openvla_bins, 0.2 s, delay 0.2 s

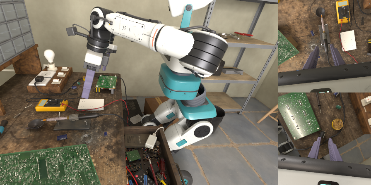R -247 -165 1038, -29 90 33, -87 -39 30, 28. L -196 -5 584, -35 82 46, -13 -52 84, 42. Base. Camera 486, 9 -85 -51

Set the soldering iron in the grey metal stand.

129 129 129 125 136 129 56 128 128 128 128 128 128 84 128 128 128
